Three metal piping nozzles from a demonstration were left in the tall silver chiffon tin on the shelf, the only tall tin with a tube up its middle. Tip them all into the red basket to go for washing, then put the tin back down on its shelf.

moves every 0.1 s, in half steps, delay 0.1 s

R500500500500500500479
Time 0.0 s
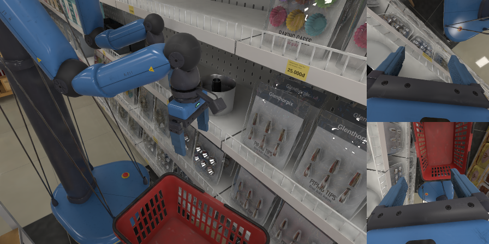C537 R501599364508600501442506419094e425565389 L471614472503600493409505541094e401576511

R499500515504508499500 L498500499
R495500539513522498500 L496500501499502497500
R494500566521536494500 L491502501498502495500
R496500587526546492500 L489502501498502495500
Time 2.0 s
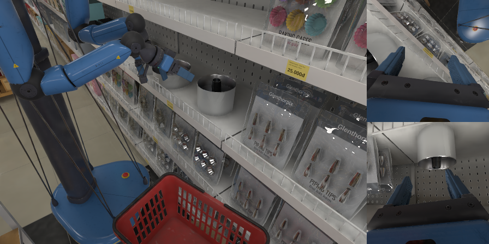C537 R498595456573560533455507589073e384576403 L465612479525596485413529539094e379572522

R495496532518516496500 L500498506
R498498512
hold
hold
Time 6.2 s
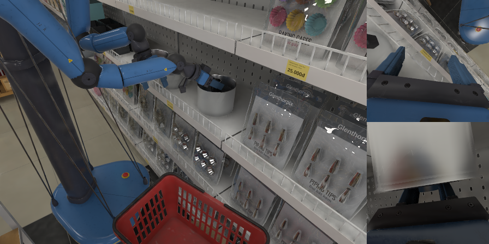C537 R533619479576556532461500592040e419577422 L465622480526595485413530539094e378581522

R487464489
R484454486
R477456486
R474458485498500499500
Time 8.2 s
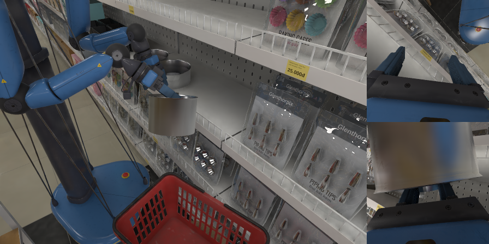C537 R487606418574566488474544586040e370584398 L465622480526595485413530539094e378581522

R469568411470510513500
R474576415471508516500
R475578418471508516500
R477574425471506516500
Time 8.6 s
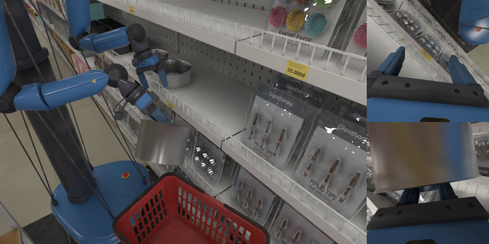C537 R482622399565569469474559576040e365583399 L465622480526595485413530539094e378581522

R481568432471502518500
R487554445476502515500
R492538461482500511500
R494520479489500507500
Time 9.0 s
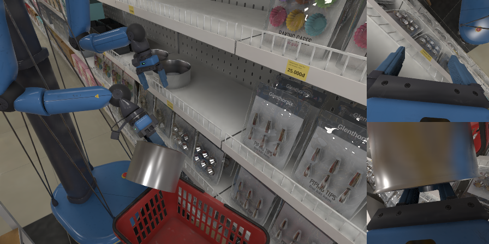C537 R479635386558569456468568565040e366583401 L465622480526595485413530539094e378581522

R496504492495500502500
hold
hold
R503510491490498505500
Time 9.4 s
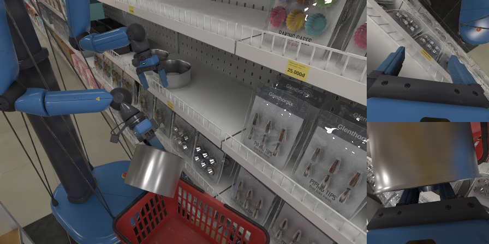C537 R478635385557569455467569564040e366583401 L465622480526595485413530539094e378581522

R505522480480496510500
R507528473472496514500
R507532467466496518500
R507532462465494522500
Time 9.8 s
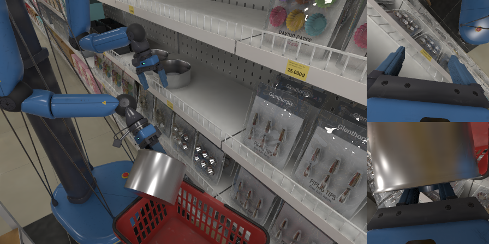C537 R480642379552564443458577548040e373584402 L465622480526595485413530539094e378581522

R507532462465494522500
R504530463463494521500
R503526465463494523500
R503524467464492526500
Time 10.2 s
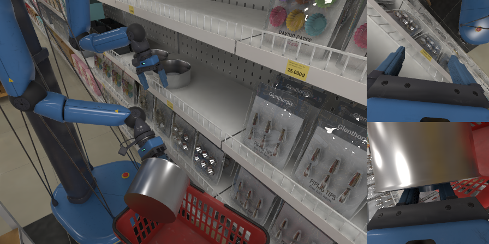C537 R481649371545554429442578523040e382585403 L465622480526595485413530539094e378581522

R503520467464492524500
R502518469464494524500
R503516472466494526500
R503514473466492526500
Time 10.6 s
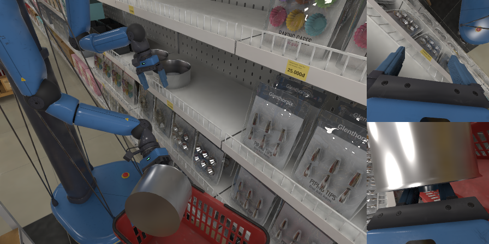C537 R482654364540542418427568499040e392585404 L465622480526595485413530539094e378581522

R502510475466490524500
R503508480468490525500
R502506482471492524500
R501504485476492519500
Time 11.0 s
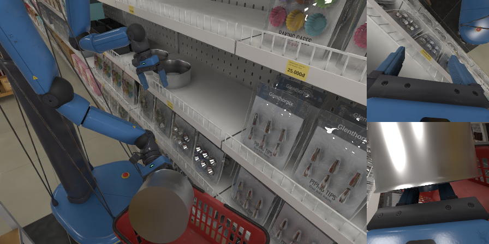C537 R483656359539528413416550479040e402584405 L465622480526595485413530539094e378581522

R501502490482494515500
R501500496489496509500
R500498500
R498498499500500500500
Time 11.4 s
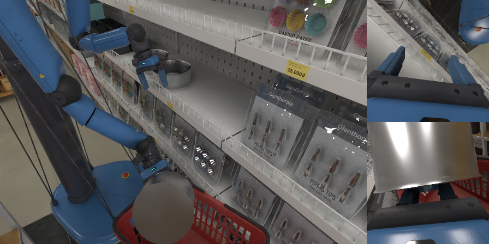C537 R483656357541524412414542472040e406583405 L465622480526595485413530539094e378581522

hold
hold
hold
hold
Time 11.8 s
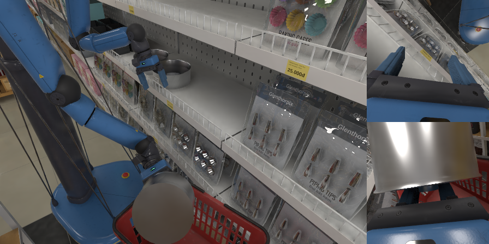C537 R483656357540524412414542472040e406583405 L465622480526595485413530539094e378581522

hold
hold
hold
hold
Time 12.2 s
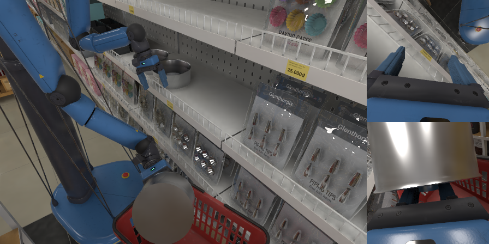C537 R483656357540524412414542472040e406583405 L465622480526595485413530539094e378581522

hold
R499494508507504492500
R499488515517508482500
R495482520525512477500
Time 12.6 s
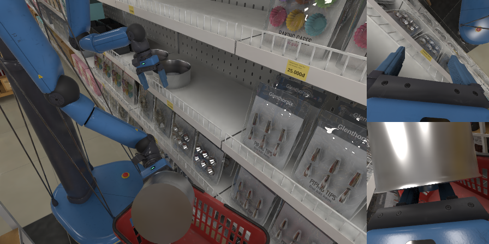C537 R483655359539528412416549478040e402584405 L465622480526595485413530539094e378581522

R492476523531514472500
R492470525534514469500
R490466528536514468500
R489462532536514470500
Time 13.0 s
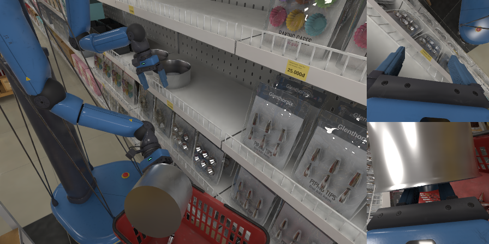C537 R481649365538542418429570503040e390585404 L465622480526595485413530539094e378581522

R490458535536516470500
R495454540538514471500
R496448547539512471500
R498442554539512471500
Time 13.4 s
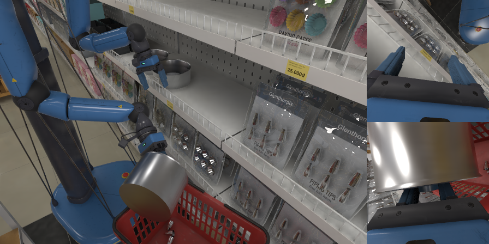C537 R479639374540557429448578534040e379585403 L465622480526595485413530539094e378581522

R502438562541510472500
R508434570541508472500
R513430579541506474500
R518432582539502478500
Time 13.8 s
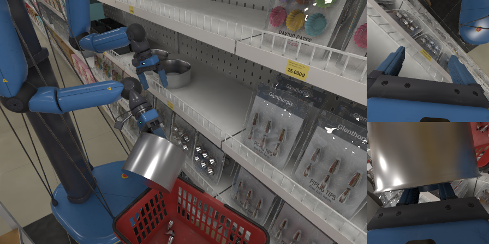C537 R481625390550569447468572562040e374584401 L465622480526595485413530539094e378581522

R522434586539498479500
R527438589536496481500
R530440593534494482500
R533444594531490483500
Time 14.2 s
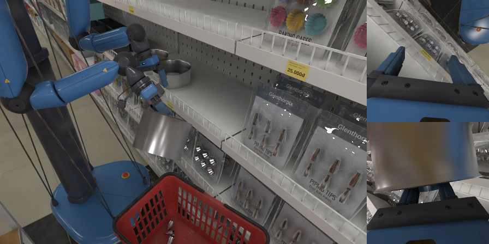C537 R486611410561573469475555580040e376585400 L465622480526595485413530539094e378581522

R537448595529488482500
R541454596529488484500
R543458597527488488500
R544462600525488488500
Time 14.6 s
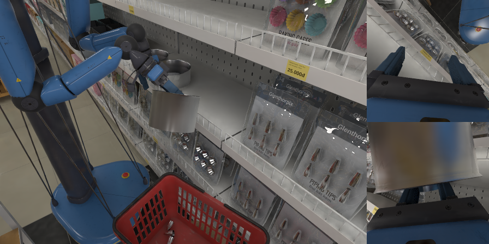C537 R494600431571570491473539588040e384585403 L465622480526595485413530539094e378581522

R548468601525488488500
R553476598525486489500
R556486597524486491500
R558500590523488493500
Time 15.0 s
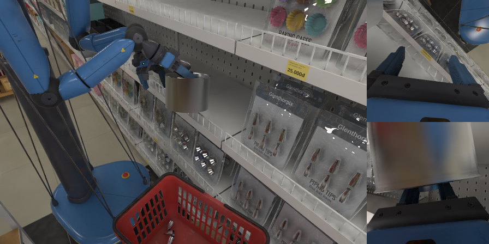C537 R505595453576563511467524591040e395584409 L465622480526595485413530539094e378581522

R561510580522490497500
R558520564520492498500
R553526550518494498500
R547530537513498498500
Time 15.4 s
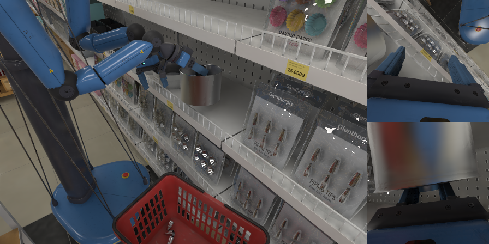C537 R518600468577559526462510592040e405582415 L465622480526595485413530539094e378581522

R541530529511500499500
R537530523508498501500
R534532518506498502500
R531532515504500499500
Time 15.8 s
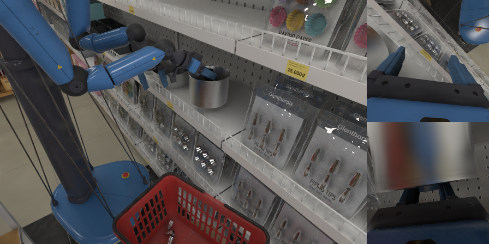C537 R526607474576557531461503592040e412580418 L465622480526595485413530539094e378581522

R527534513504502499500
R521534512
R518532510501500503500
R514530509
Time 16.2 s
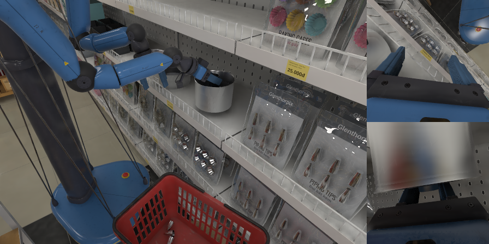C537 R531614477576557532461500592040e416578421 L465622480526595485413530539094e378581522

R511524506
R507520504
R505516504
R501508503
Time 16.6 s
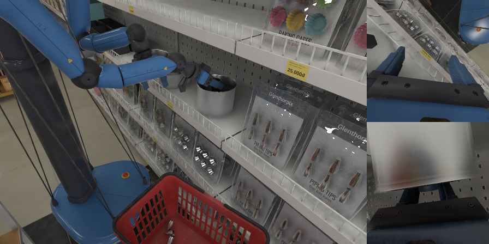C537 R534619479576556532461500592040e419577422 L465622480526595485413530539094e378581522

hold
R498504499
hold
R500500500498500499500
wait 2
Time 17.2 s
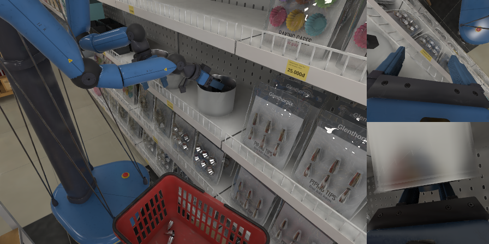C537 R533619479577556532461500592040e419577422 L465622480526595485413530539094e378581522

hold
R500498500
hold
hold
hold
R500500500500500500521
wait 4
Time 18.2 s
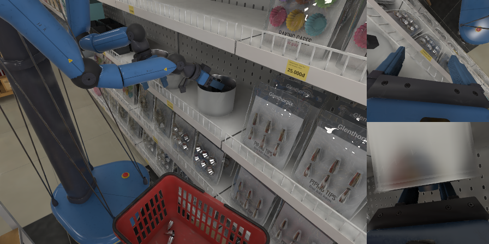C537 R533619479577556532461500592057e419577422 L465622480526595485413530539094e378581522

hold
R500498500500500500512
R491494495
R476486490499500502500
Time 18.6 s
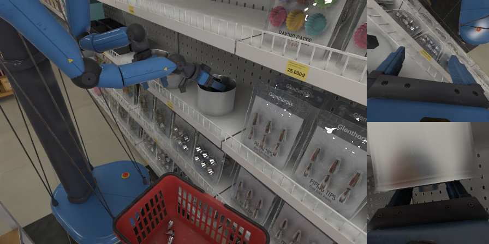C537 R533619479577556532461500592073e418577421 L465622480526595485413530539094e378581522

R460476482
R447464476
R436460472
R429458467
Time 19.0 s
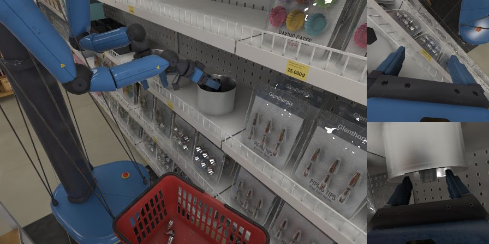C537 R523612474576557532461500592073e407582416 L465622480526595485413530539094e378581522

R426464462
R428474458
R437484462
R448492467
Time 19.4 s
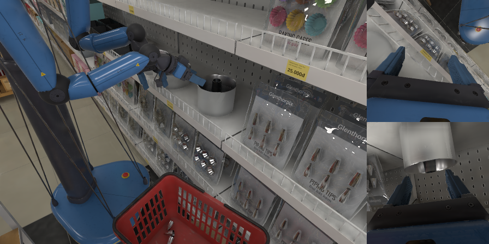C537 R507605465576557532461500592073e392585408 L465622480526595485413530539094e378581522

R467498478
R487500489
hold
hold
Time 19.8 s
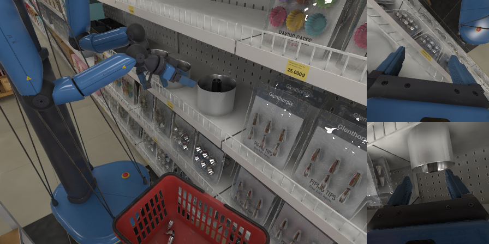C537 R501605461576557532461500592073e387585405 L464622480526595485413530539094e378581522

hold
hold
hold
hold
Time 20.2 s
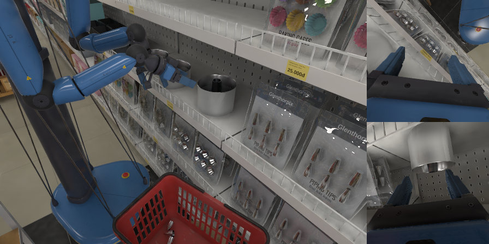C537 R501605461576557532461500592073e387585405 L465622480526595485413530539094e378581522

hold
hold
hold
hold
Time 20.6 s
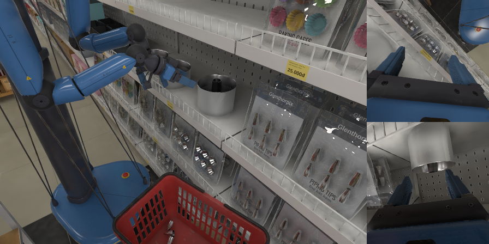C537 R501605461576557532461500592073e387585405 L465622480526595485413530539094e378581522

hold
hold
hold
hold
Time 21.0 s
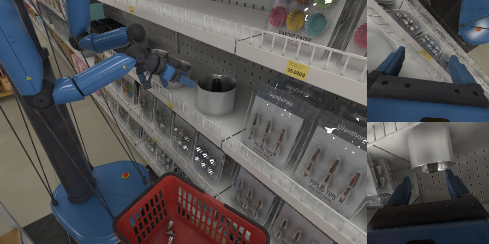C537 R501605461576557532461500592073e387585405 L465622480526595485413530539094e378581522

done
